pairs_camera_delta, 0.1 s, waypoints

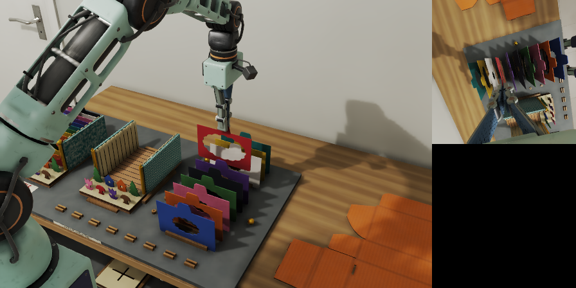R 20 -54 1121, 1 82 57, -47 51 -72, 1. Base. Camera 1620, 0 -83 -56

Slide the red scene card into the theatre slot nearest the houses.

position x=-35 y=-36 z=-24 rotation rx=+0.2 ry=-0.5 rz=+0.2 grip=-1 | base forward=+0 left=+0 turn_left=+0.0
